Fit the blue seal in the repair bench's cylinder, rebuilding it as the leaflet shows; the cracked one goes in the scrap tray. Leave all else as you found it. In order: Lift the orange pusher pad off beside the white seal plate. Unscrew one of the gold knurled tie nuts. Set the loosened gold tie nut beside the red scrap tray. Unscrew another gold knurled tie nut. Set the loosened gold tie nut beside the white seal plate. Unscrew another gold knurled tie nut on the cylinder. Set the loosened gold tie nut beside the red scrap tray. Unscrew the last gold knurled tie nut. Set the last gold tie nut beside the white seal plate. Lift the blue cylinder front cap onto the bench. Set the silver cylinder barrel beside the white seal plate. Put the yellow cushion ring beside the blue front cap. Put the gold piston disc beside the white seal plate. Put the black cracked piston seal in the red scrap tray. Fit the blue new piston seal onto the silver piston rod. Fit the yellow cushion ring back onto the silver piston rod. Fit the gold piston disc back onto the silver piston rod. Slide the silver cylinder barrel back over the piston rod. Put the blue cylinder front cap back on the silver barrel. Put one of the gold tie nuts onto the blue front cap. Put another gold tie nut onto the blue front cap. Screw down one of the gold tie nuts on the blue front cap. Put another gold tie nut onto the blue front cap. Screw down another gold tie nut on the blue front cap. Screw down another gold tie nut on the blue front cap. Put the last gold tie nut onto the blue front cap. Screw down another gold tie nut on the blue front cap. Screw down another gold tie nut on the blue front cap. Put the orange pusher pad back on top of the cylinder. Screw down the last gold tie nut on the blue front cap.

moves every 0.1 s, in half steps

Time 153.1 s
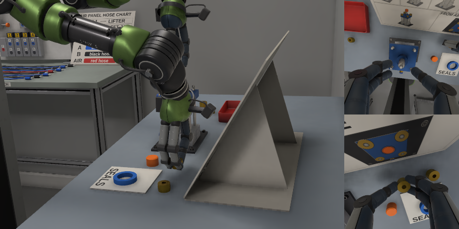C517 R497589462496600492456491411011t500487643i512515645m488514646e417497478 L499547512502600507471507405037t500528645i512474647m488474646e434501577

R500522504493500507500 L498564503
R500520504495500504500 L498556503
R498516503t500520490i500480491m500479489 L498546503
R497510501t500507497i500493497m500492497 L496534502
Rt500499500i500501500m500501500 L497528501
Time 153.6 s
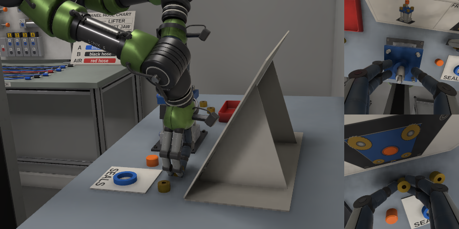C517 R497593462492599489456486411011t500487643i512515645m488515646e421494477 L499558512502600507471507404037t500528645i512474647m488474646e433502578

Rt500498500i500502500m500502500 L497518501
Rt500497501i500501500
Rt500498501
Rt500497501 Lt500496500i500505499m500503500
Li500506499m500504500
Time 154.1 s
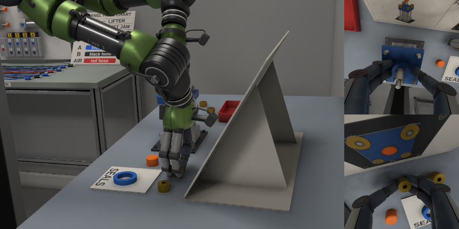C517 R497593462492599489456487411015t500486642i512519646m488518646e422494477 L499561512502600506471507404035t500526645i512475647m488475646e433502578

Ri500499499 Lt500496500m500504500
Rt500496501 Lt500496500i500504500m500504500
Lt500496500i500499500m500504500
Rt500495502 Lt500496500m500504500
Lt500495499i500504499m500503499
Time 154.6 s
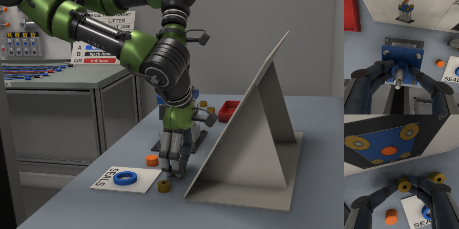C517 R497594462492599489456487411016t500485641i512518645m488518646e422494477 L499561512502600506471506404027t500522645i512478646m488479647e433502578

hold
R498498503t500495503i500499500 Lt500495498i500506499m500505498
R498480503t500494503 Lt500494498
R493456503 Li500506499m500506499
R482426503501496498500t500499501 Lt500493498
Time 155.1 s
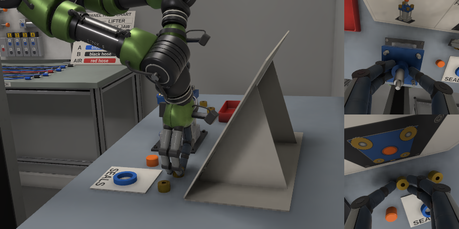C517 R497591462492599489456486411020t500480644i512518645m488518646e419495478 L499561512502600506471507404024t500521645i512480646m488480646e433502578

R467404503504492498500t500498499i500505500m500506500 Lt500492497i500507498m500507498
R456392502507490497500t500488500i500514501m500515500 L499492502
R451384502508488495500t500480501i500521501m500522501 L499480502t500490497i500508498m500508498
R450380501508486495500t500482501i500518501 L499458502
R448380503507486497500 L499430502t500489496i500509497m500509497
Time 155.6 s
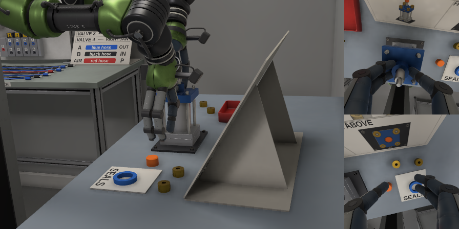C517 R489569462496600492462492408055t500463645i512536646m488536647e404503482 L499558512502600506471507404023t500520645i512480646m488480646e433502578

R448382503508486498500 L499398502t500488496i500510497m500510497
R451388502508488498500 L498380506t500487495i500511496m500511496
R458404502507490497500 L498392525
R467424503506492499500 L498424551t500485495i500512496m500512496
R477454502 L499478583
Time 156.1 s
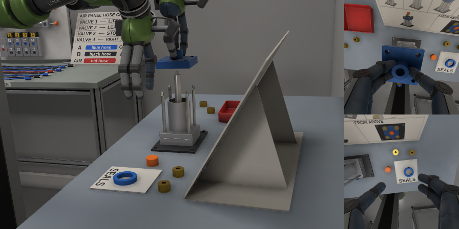C517 R481549463500600497470497405064t500459645i512540647m488540647e397505483 L499539514503600506471507404023t500520644i512480646m488481646e434502578

R489476502502496501500 L500524607t500484494i500513495m500513495
L499554623
L499564628t500482493i500515495m500514495
L497566627
L495566625t500481492i500516494m500515494
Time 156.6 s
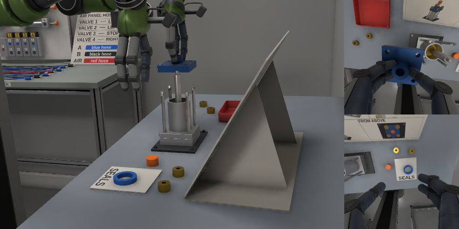C517 R479544463499600498472498404064t500459645i512540647m488540647e397505483 L499548540502600506471506404022t500520645i512481646m488481646e425506590

L496566624
L498568625t500480491i500517493m500517494
L499572623
L498576618t500478491i500519493m500518494
L497588600
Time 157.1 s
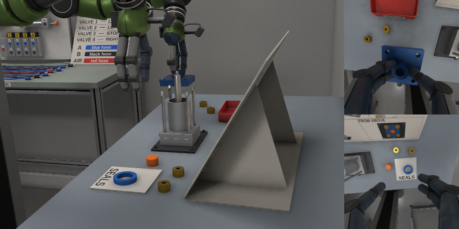C517 R479544463499600498472498404064t500459645i512540647m488540647e397505482 L499563566502600506471506404022t500519644i512481646m488481646e418508596

L497600579t500477490i500520492m500519492
L497600548
L498584525t500476489i500521491m500521491
L499552509
Lt500474488i500523491m500522491
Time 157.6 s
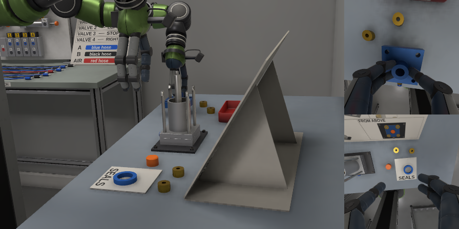C517 R479544463499600498472498404064t500459645i512540647m488540647e397505482 L499582577502600506471506404022t500519644i512481646m488481646e419508598

L497504501
Lt500473487i500524490
Lt500472486i500524489m500523490
hold
R503498514 L498502499t500471485i500525488m500525489
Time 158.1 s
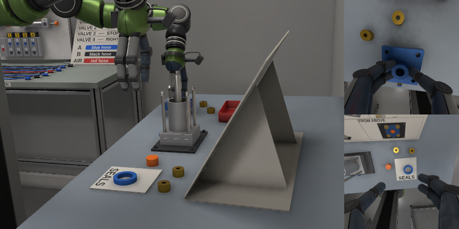C517 R479544463499600498472498404064t500459645i512540647m488540647e397505482 L499583577502600506471507404021t500519644i512481646m488481646e419508598

R512496536 L498514499504498500500
R524494566 L499524497t500470484i500526488m500526488
R534492591 L498526499
R539490609 L498520499t500483493i500514495m500514495
R543490618 L497510501t500501500i500501500m500501500
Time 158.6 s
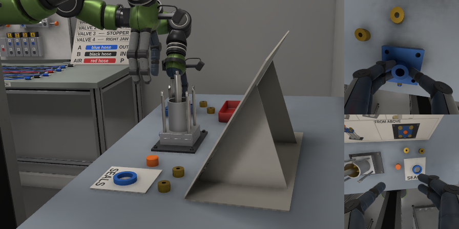C517 R485543477499600497472497404064t500459645i512540647m488540647e399505486 L499588577502600508472509404022t500519644i512481646m488481646e420508597

R544490621 Lt500502500i500499500m500499500
R545490622 Lt500502500i500498500m500497500
R546488620 Lt500502500i500496500m500496500
R546490617 Lt500503500m500496500
R538498603 L498486499t500503500i500497500
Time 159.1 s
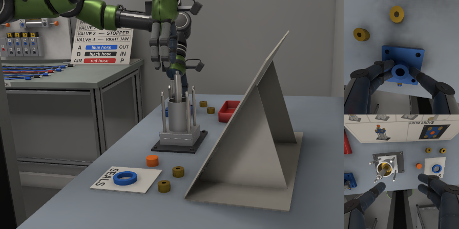C517 R495541502499600497472497404064t500459645i512540647m488540647e406503492 L499588577502600508472509404030t500523644i512477646m488477647e420507597

R527514579 L498462499t500503500
R515520550 L502442497498504492500i500498500m500498500
R505516525 L507434493496508481500t500501501
L515436488492512469500t500501501
L520440484491516463500t500501501
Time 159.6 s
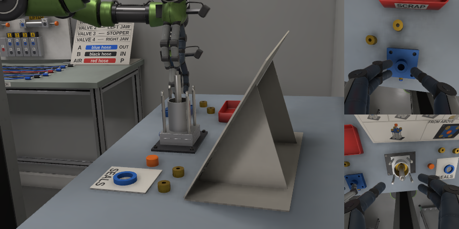C517 R499544513499600497472497404064t500459645i512540647m488540647e409502495 L501578576511599506469509405035t500526645i512474647m488474647e415508598

L522440484488516459500m500501500
L525440483488518459500
L525440483488518459500
L525440483489518457500
L524440485488516456500
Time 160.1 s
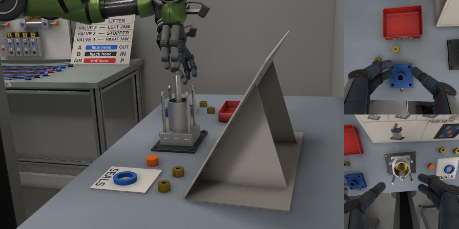C517 R499544513499600498472497404064t500459645i512540647m488540647e409502495 L507565572540591494460512409036t500527645i512474647m488475647e406509599

L522440484488516456500
L524440485487516458500
L525442483488516459500
L525442483488516459500
L524444485488516459500
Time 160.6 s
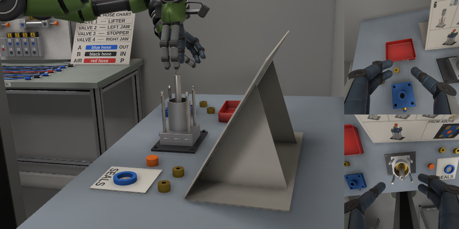C517 R499544513499600498472498404064t500459645i512540647m488540647e409502495 L514553568564574480454517413036t500527645i512474647m488475647e399509599

L521450485489516462500
L519458489492514469500
L513470491494510477500
L505482496
L499492497
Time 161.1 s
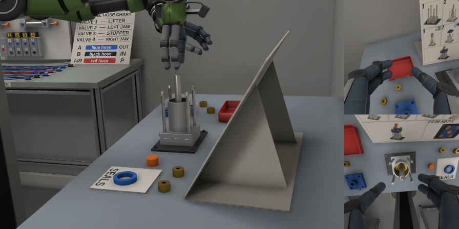C517 R499544513499600498472498404064t500459645i512540647m488540647e409502495 L518544565576558470450522416036t500527645i512474647m488475647e398508599

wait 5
L496500500
hold
hold
hold
R498518499 L498498499
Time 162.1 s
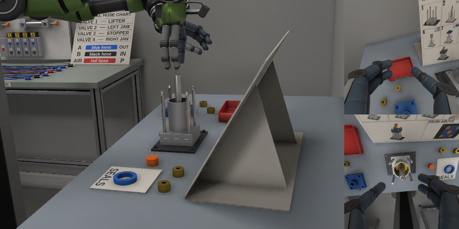C517 R499544513499600498472498404064t500459645i512540647m488540647e409502495 L518544565576557470450522416036t500527645i512474647m488475647e397508599

R498538499500502500500
R498564499
R498578499
R497586498
R497584498
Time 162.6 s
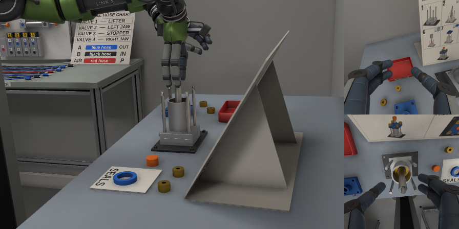C517 R499557513499600498471497404064t500459645i512540647m488540647e408502495 L518544565576557470450522416036t500527645i512474647m488475647e397508599

R497568498
R498552499
R497538501
R497530501
R497518501
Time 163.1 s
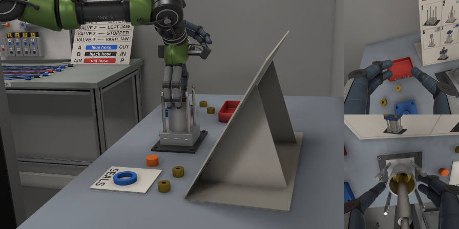C517 R499569513499600498471497404064t500459645i512540647m488540647e409502495 L518544565576557470450522416036t500527645i512474647m488475647e397508599

hold
hold
Rt500504500i500496500m500496500
Rt500505500i500495500m500495500
Rt500505500i500495500m500495500
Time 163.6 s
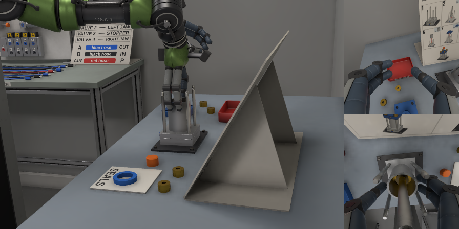C517 R499570513499600498471497404057t500463645i512537647m488537647e409502495 L518544565576557470450522416036t500527645i512474647m488475647e397508599

Rt500505500i500495500m500495500
Rt500504500i500497500
Rt500516497i500487498m500487498
Rt500529490i500477494m500477494
Rt500532488i500474493m500474492
Rt500526491i500478494m500478494
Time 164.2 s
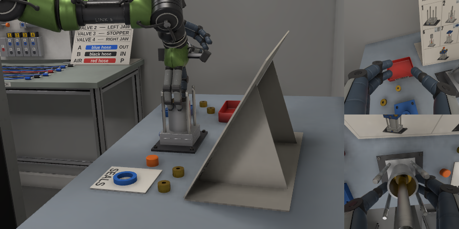C517 R499570513499600498471497404048t500468644i512534646m488533647e409502495 L518544565576557470450522416036t500527645i512474647m488475647e397508599

Rt500520495i500483496m500483496
Rt500516496i500486497m500486497
Rt500514497i500487497m500487497
Rt500513497m500488497
Ri500488498
hold
R498492499t500515497i500487498m500487498
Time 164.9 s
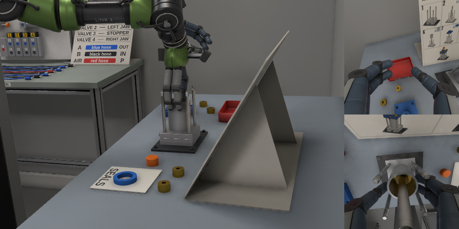C517 R499570513499600498471497404049t500467644i512534646m488533646e409502495 L518544565576557470450522416036t500527645i512474647m488475647e397508599

R498480499t500516496i500486497m500486497
R498460499
R497438501
R497410501
R497386501 L495498497
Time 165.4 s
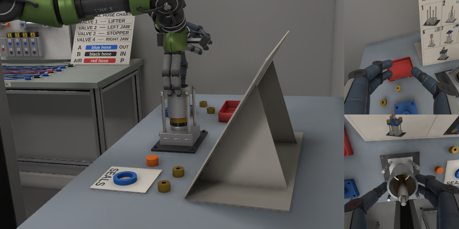C517 R499559513499600498471498404049t500467644i512534646m488533646e408502495 L518544565576557470450522416036t500527645i512474647m488475647e397508599

R498370499 L482498479500508500500
R498364499 L466498457500518500500
R497362498 L448498429500528500500
R495372490 L437500409500536500500
R488426456500502500500 L435500394500542500500
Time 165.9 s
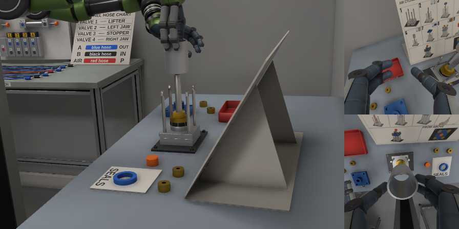C517 R499531512500600498471498404049t500467644i512534646m488533646e411501494 L509544553570558458437522425036t500527645i512474647m488475647e395508600

R481490419500504500500 L438498386500544500500
R472540392499506502500 L448498378500544500500
R471558382499506502500 L460498374500544500500
R471562382500506500500 L470498373500544500500
R471564382500508500500 L480498380498542499500
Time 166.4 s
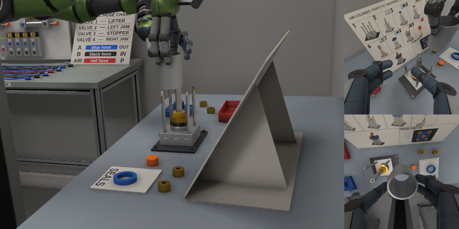C517 R494539490499600498467498406049t500467644i512534646m488533646e406503489 L500544526554558438417522449036t500527646i512474647m488475647e402509600

R471564382500508500500 L486500396500536500500
R471562382497508501500 L491500418500528500500
R471562382498506499500 L492498450499518502500
R470562383498506499500
R469562382500506500500
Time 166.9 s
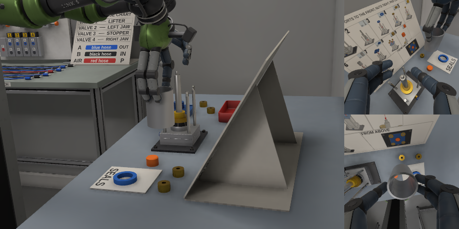C517 R489552467499600498463498407049t500467644i512534646m488533646e402504482 L498544513543558431410522462036t500527645i512474647m488475647e412508596

R470560383498508499500
R470560383498508499500
R472562385497508501500
R472562385499506502500
R473558390499506502500
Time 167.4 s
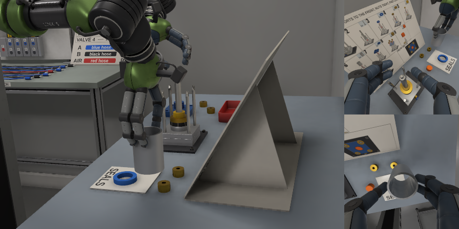C517 R482567439499600498457498410049t500467644i512534646m488533646e404501474 L498544513543557430410522462036t500527645i512474647m488475647e412508596

R475548406498506499500
R480536428
R488520456
hold
R498500496
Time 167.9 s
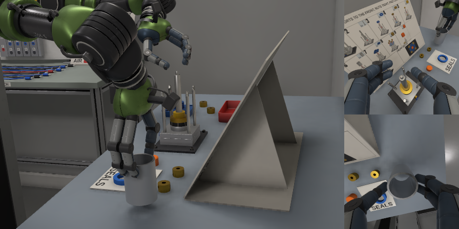C517 R480574427499600498455498411049t500467644i512534646m488533646e407498466 L498544512543557430410522462036t500527645i512474647m488475647e412508596

hold
hold
hold
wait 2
R498496503 L500498504
hold
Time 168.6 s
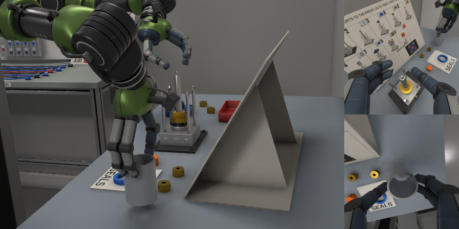C517 R480574427499600497455497411049t500467644i512534646m488533646e407498466 L498544513543557430410522462036t500527645i512474647m488475647e412508596

hold
hold
hold
R500512504 L497522501
R500526504 L498548499501502498500
R500532504 L498578499
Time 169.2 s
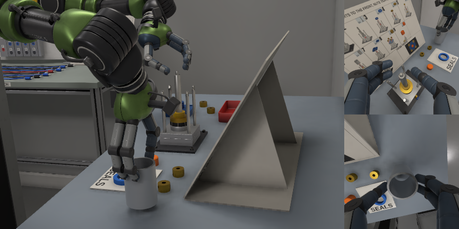C517 R480576427499600497455497411049t500467644i512534646m488533646e407498466 L498549513543557430410522463036t500527645i512474647m488475647e412508596

R499526502t500512498i500489498m500490498 L499596502
R499514502t500504500i500496500m500497500 L498604503
Rt500499500i500501500m500501500 L498602503
R498500503t500498500i500502500m500502500 L498586503
Rt500497500i500503500m500503500 L499568502m500498500
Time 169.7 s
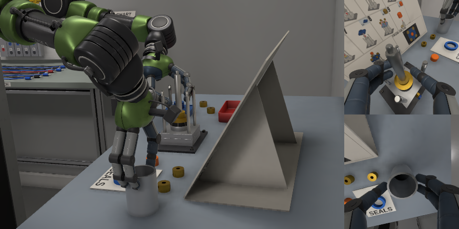C517 R480579427499600497455497411054t500465645i512536647m488535647e408498465 L498569513543557430410522463032t500526645i512477646m488476646e415508594

Rt500496500i500504500m500504500 L501552503
R499494502t500495500i500505500m500505500 L502538501t500497500i500503500m500504500
R499474502498500499500t500496500i500503500 L502524501t500496500i500503500
R500452504497500498500i500502500 Lt500495500i500503501
R499444516493494488500 Lt500494499i500503500m500504499
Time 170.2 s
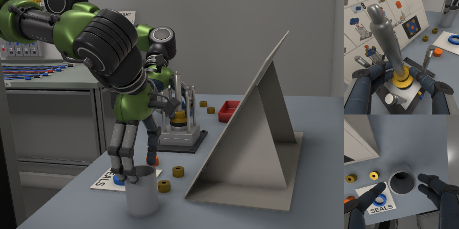C517 R480575427500600496455497411063t500460645i512540647m488540647e407498466 L498576513543557430410522463026t500522645i512480646m488479646e418508593

R500446529491490477500t500499501 Lt500481492i500514495m500514495
R503454540487486468500 Lt500471485i500522490m500524490
R504456545485484464500t500504500i500496500m500496500 Lt500475487i500517492
R503458547483482463500t500505500i500495500m500495500 Lt500482492i500509497m500523492
R503460547483482460500t500501500i500499500m500499500 Lt500487496i500502500m500517495
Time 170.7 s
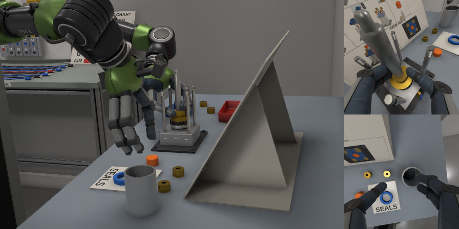C517 R481565435524596488465497407057t500462645i512537647m488537647e394505477 L498576512543557430410522463015t500516643i512490643m488479646e418508593

R505460548483482460500t500510498i500492499m500492499 L498492503m500520493
R505460548484482461500t500502500i500498500m500498500 L498482503i500503499
R506458547484482461500t500510498i500492499m500492499 L498460503t500489496i500502499m500515495
R504460545484482461500t500497501i500501501m500501501 L499436502t500493498i500499500m500512496
R502460544483482460500 L499416502t500499500i500494502m500507498
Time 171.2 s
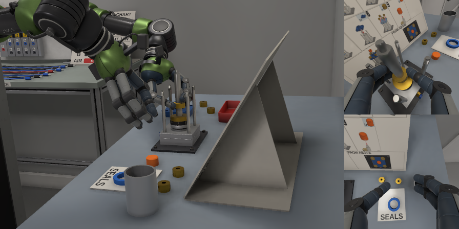C517 R483556445552584482476494403047t500468645i512532647m488533647e381508488 L498569513543558430410522463017t500517644i512488644m488478646e416508594

R502460544484482459500i500503500m500503500 L497404501t500500501i500494502
R502460544484484459500i500502500m500502500 L497398501t500498500i500497501m500511497
R504460545483484460500 L496398502t500498500i500501500m500509498
R505462544484484461500 L498398506i500501500m500507499
R506464542485484464500 L504412517t500498499i500499500m500506499
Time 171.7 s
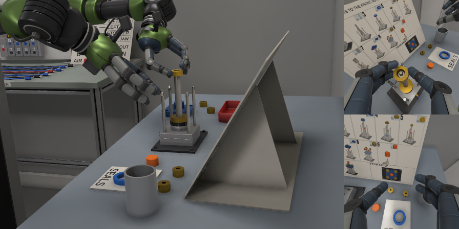C517 R485548454575563480485487402053t500464646i512535647m488535647e370509496 L498548513543558430410522463021t500520645i512485646m488479647e412508596

R503470535487486468500 L513462546m500504499
R502476527490488475500 L522520576498498499500
R501484517494492484500 L529562599t500498500
L531578608500496500500m500505498
L530582609t500497499i500501500m500506498
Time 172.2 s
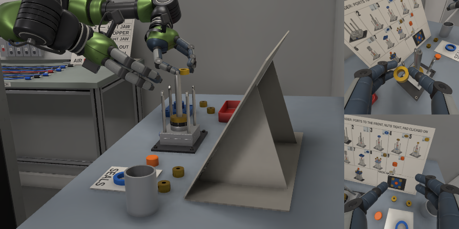C517 R486544459585550482490483402053t500464646i512535647m488535647e365508499 L503554530544557430410522462022t500521646i512484646m488480646e412508597

L530582609t500495498
L529584607500498500500t500494498i500502499
L528588601500496500500i500502499m500507498
L524600584t500493498i500503499m500508497
L517610566t500492497i500503499m500510497
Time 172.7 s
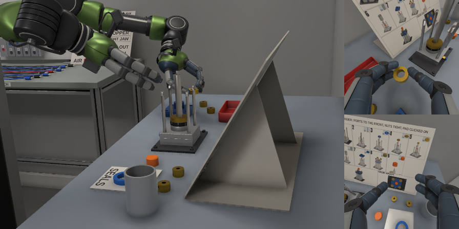C517 R486544459585550483490483402053t500464646i512535647m488535647e365508499 L510574551545557431411522461019t500519645i512486645m488480646e418508599

L510604540i500503499
L503586521503498499500t500493498
L499554509i500501500
hold
Lt500496499i500499501m500509497
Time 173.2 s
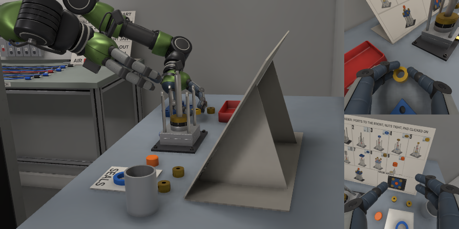C517 R486544459585550483490483402053t500464646i512535647m488535647e365508499 L511588555545557431411522460018t500519644i512488644m488479646e428506599

Lt500499500i500496501m500506498
Lt500500501i500495501m500504499
Lt500499500i500496501
Lm500504499
hold
L501498498
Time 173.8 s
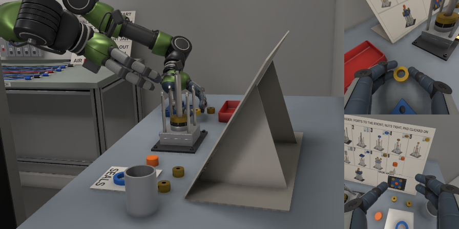C517 R486544459585550483490483402053t500464646i512535647m488535647e365508499 L511588555545557432411522460022t500521646i512484646m488480646e428506599

R497500501
hold
hold
hold
R504498527 L498512499
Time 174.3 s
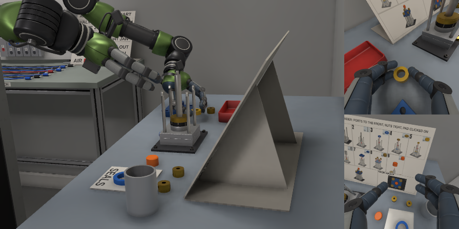C517 R486544459585550483490483402053t500464646i512535647m488535647e365508499 L511588555545557432411522460022t500521646i512484646m488480646e428506599

R512496555 L498524496
R518494590498502499500 L498530496
R523492612 L498526499
R524490625 L497516501t500499500m500501500
R525488631501502498500 Lt500501500i500499500m500499500
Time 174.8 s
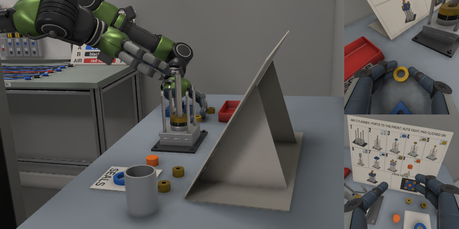C517 R491543479584550481488482402053t500464646i512535647m488535647e360508498 L511593554545557431411522460022t500521645i512484646m488479647e433505599

R525490631 Lt500503500i500497500m500498500
R527490632 Lt500504500i500496500m500497500
R528490630500500500500 L497502501t500506500i500495500m500496500
R526492626500502500500 L497498501
R521506604 L496476502500498500500t500507501m500499500
